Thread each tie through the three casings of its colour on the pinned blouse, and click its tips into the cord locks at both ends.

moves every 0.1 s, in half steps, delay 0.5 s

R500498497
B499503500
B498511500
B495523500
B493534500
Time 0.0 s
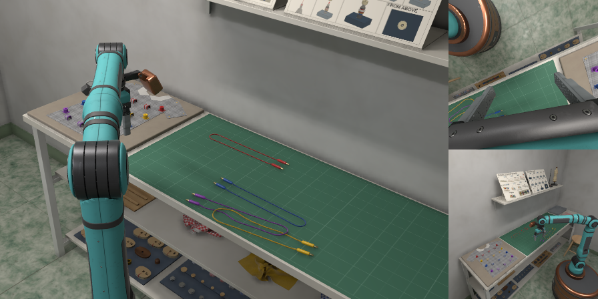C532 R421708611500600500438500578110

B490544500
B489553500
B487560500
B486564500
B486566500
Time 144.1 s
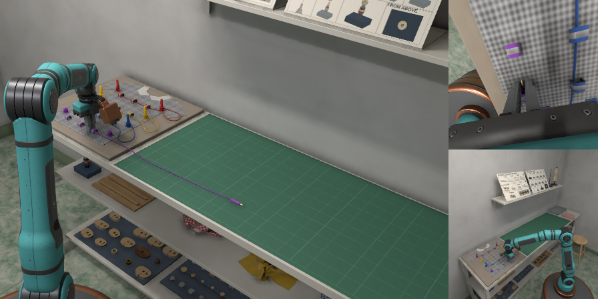C532 R378758690500600500564500577009

R461500529
R476498518
R489496505501500501510
R497496500501500501508
hold
R500498497
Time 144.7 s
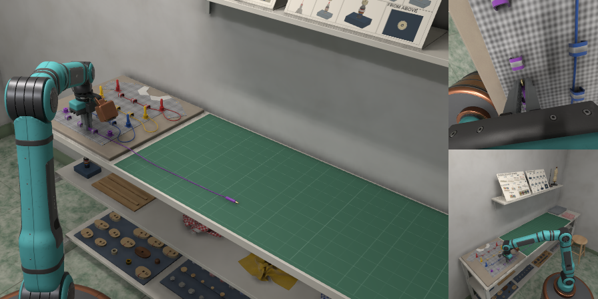C532 R373758694500600499564500577009

R503498494
R519498482
R535496470
R542496463
R539496465
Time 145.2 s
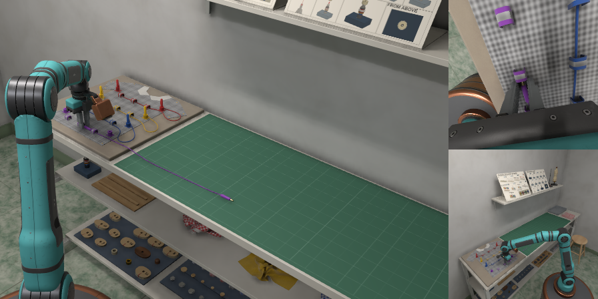C532 R370758697500600500564500577017

R523498478
R512498489
hold
R500496497500500500483
hold
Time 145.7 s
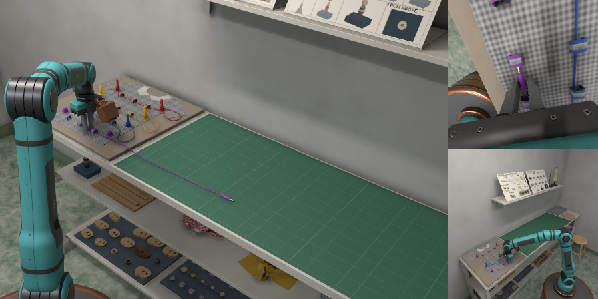C532 R376758692499600500564500577017

hold
hold
R497496500
R486496508
R474498519
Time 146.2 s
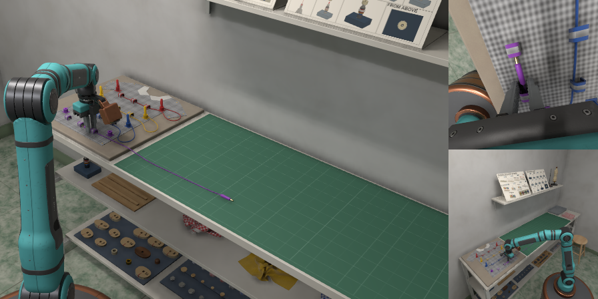C532 R378758690500600500564500577009

R464498526
R464498526
R470498521
R480496514
R490496507
R496496501501500499521
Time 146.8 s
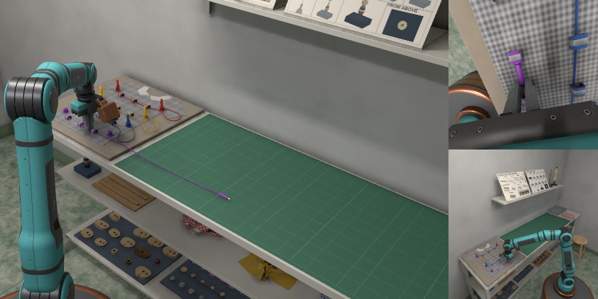C532 R375758693500600500564500577009

R499498499
hold
hold
R497498500
R483496511
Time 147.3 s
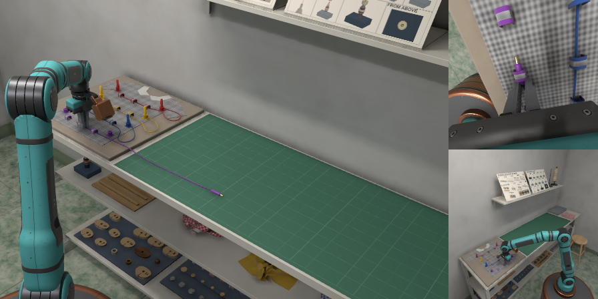C532 R370758697500600500564500577009

R467496523
R458498532
R461498532
R474496519
hold
hold
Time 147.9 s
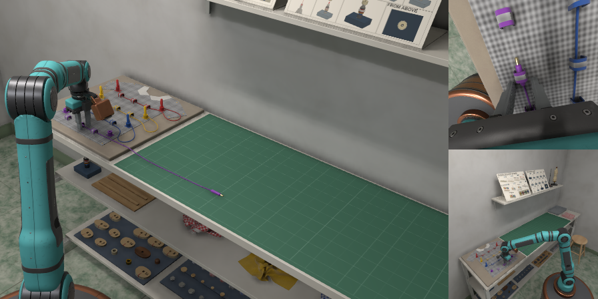C532 R369758697500600500564500577030

hold
hold
R500498497500500500470
hold
hold
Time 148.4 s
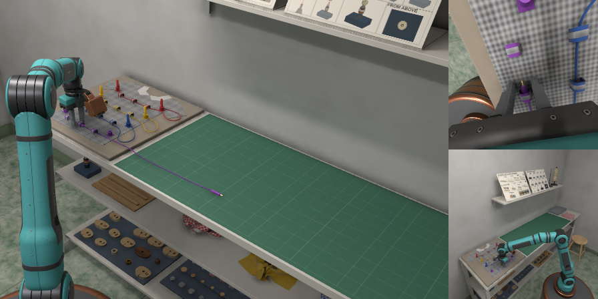C532 R362758703500600500564500577030

hold
R496496501
R480496514
R464498526
R457498533
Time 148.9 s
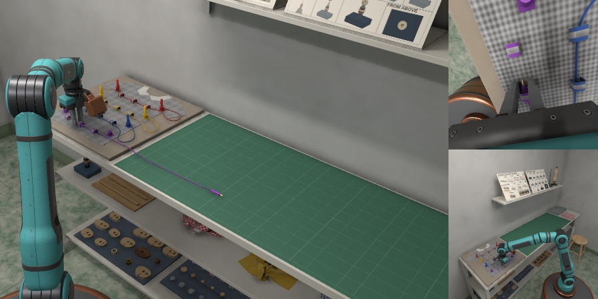C532 R362758703500600500564500577009

R463498530
R476496518
R489496508501500501510
R497496500501500501508
hold
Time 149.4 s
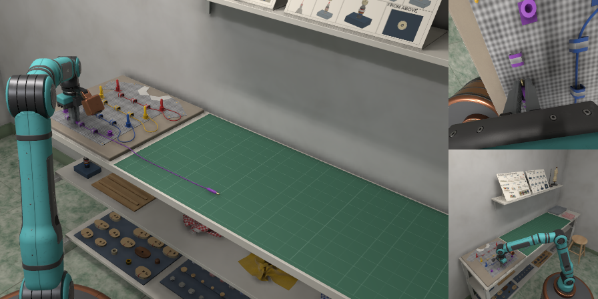C532 R358758706501600500564500577009

R500498497
R503498494
R519498482
R536496468
R543496461
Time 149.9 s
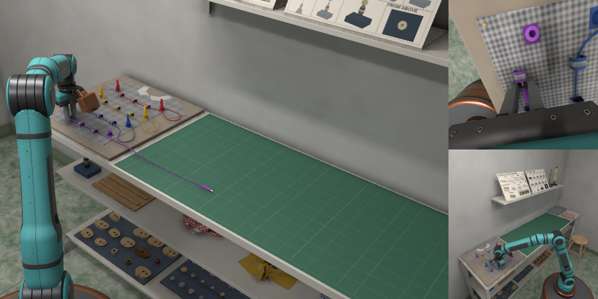C532 R354758710500600500564500577017

R537494464
R523498478
hold
hold
hold
R500496497500500500483
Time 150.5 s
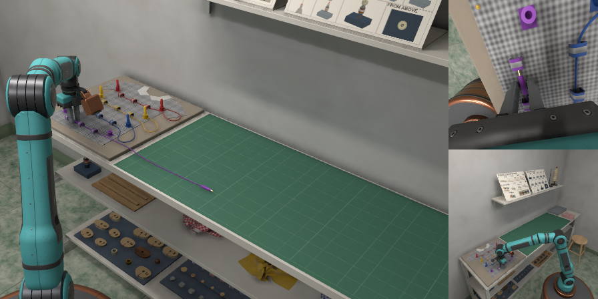C532 R359758706500600500564500577017

hold
hold
hold
R491498503
R480498514
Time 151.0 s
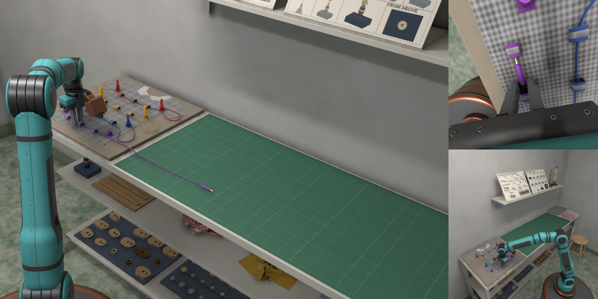C532 R362758703500600500564500577017

R467498523
R464496529
R467496526
R474498519
R484496510
hold
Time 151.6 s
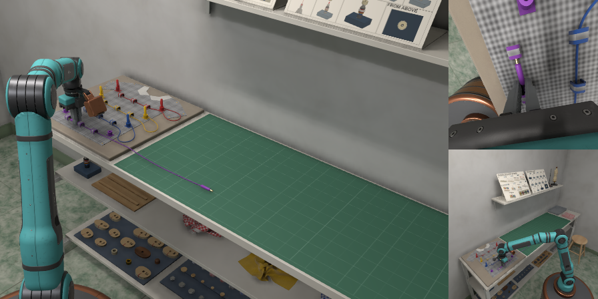C532 R361758704500600500564500577009

R499496499500500500521
hold
hold
hold
R491498506
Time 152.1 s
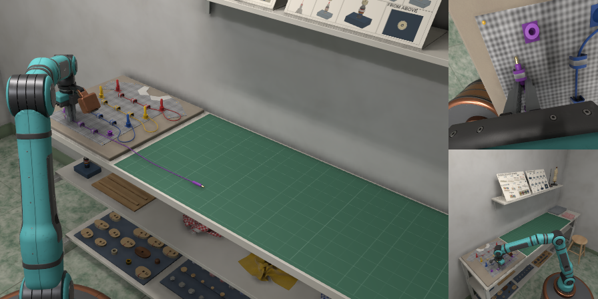C532 R354758710500600500564500577009

R474498519
R461498529
R457498533
R467496523
R481496512
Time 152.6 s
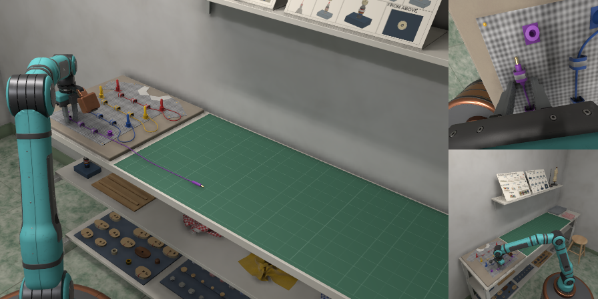C532 R354758710500600500564500577030

hold
hold
hold
hold
R499496499500500500470
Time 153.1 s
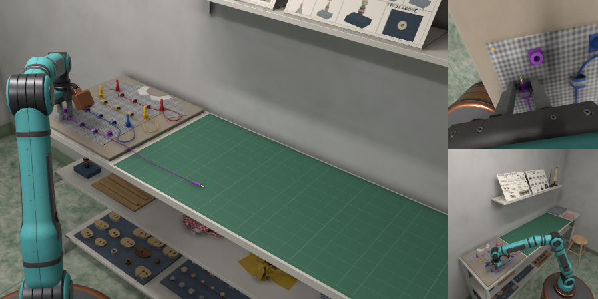C532 R347759716500600500563500577030

hold
hold
hold
R491496506
R476496518
R464498526
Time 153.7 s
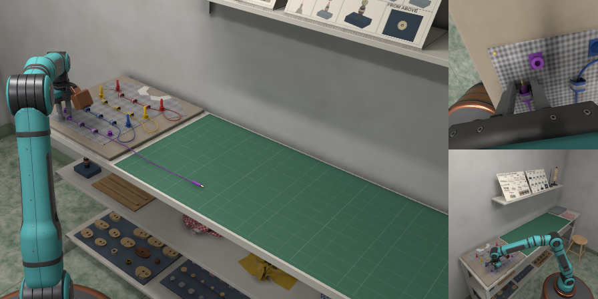C532 R346758716500600500564500577017

R461498529
R470498521
hold
R496496501501500501510
R499496499501500501508
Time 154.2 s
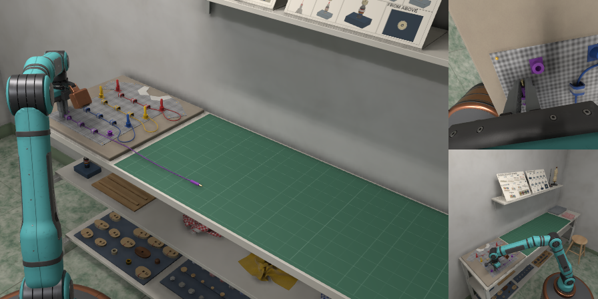C532 R344758718500600500564500577009

hold
hold
R504496496506500506500
R512494489515500519500
R517492483525500529500
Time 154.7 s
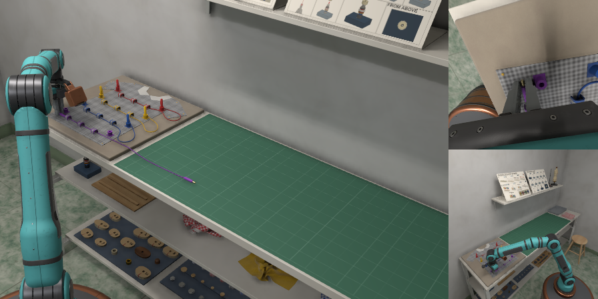C532 R339758722500600500563500577018

R522490479529500533500
R519492482530500535500
R514492486530500535500
R510494490525500529500
R504500493514500517500
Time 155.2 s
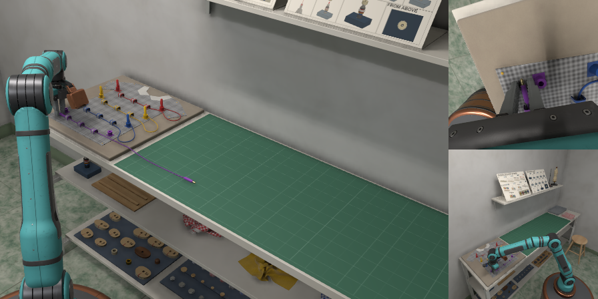C532 R340758721493600505563500577017

hold
R500502497
hold
R500498497500500500483
hold
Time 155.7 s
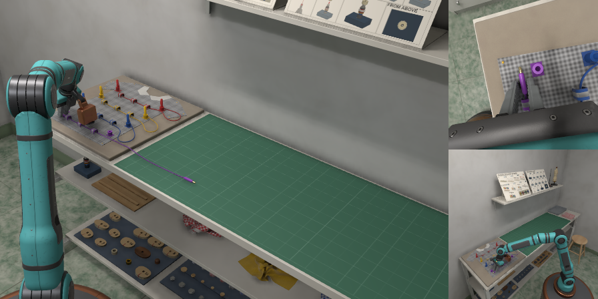C532 R344757718469591526563500577017

hold
hold
hold
hold
R501484499493500490500
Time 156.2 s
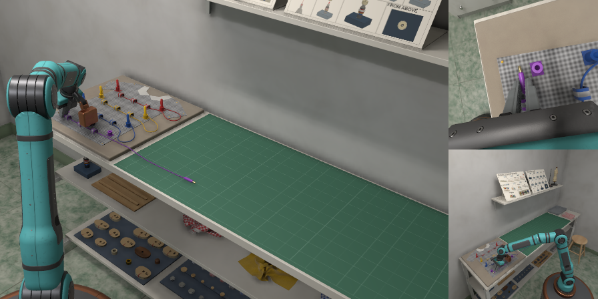C532 R344758718467591527563500577009

R503466500482498478500
R506452506472494463500
R508450509464486454500
R510458513463478447500
R511468514463470444500
R507474516466466441500
R505478517467466440500
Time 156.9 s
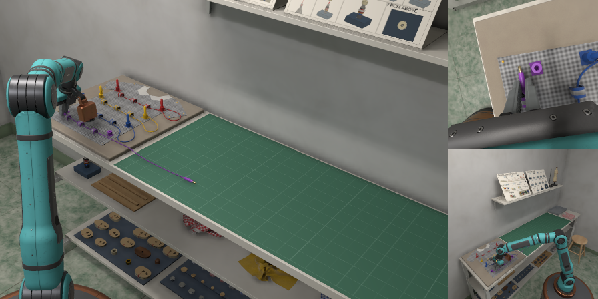C532 R344755719474594521563500578009

R501478516470466437500
R501480516474466436500
R498482513479466435500
R496484513483466433500
R494486511486466433500
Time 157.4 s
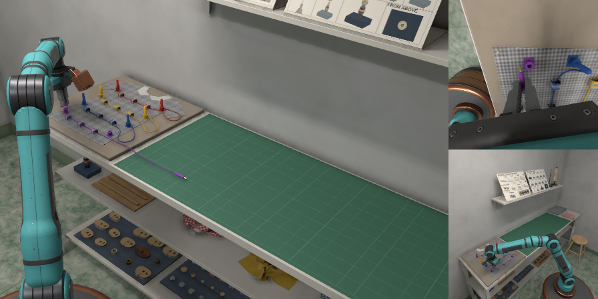C532 R346747722515599493546500589009

R491488511488466433500
R493490507493468438500
R491494506495470443500
R494504503499480462500
R497514500499488479500
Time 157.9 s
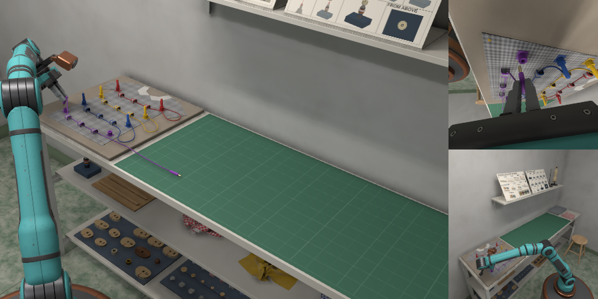C532 R346744726563577487521500598009

R500514497
R500506497
hold
hold
hold
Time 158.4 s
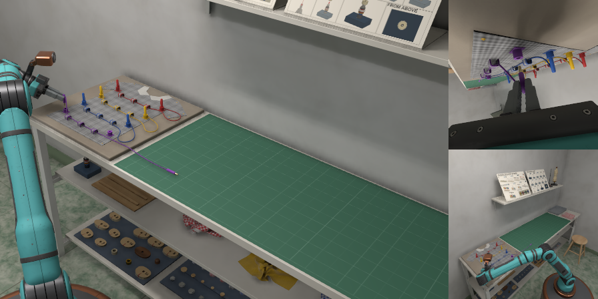C532 R344743728590544500500500600009

R500502497
R500506497
R499512499
R499516499
R499518499
R500520497
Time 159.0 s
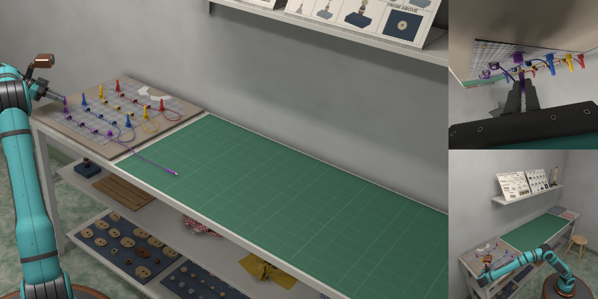C532 R344745728591542501498500600009

R500522497
R500524497
R500518497
hold
hold
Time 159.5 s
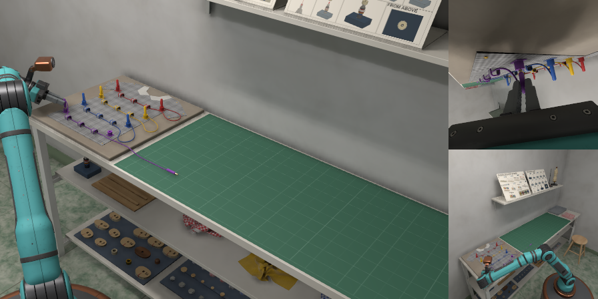C532 R344748728591542501498500600009

hold
hold
R500504497
R500496497
R500494497
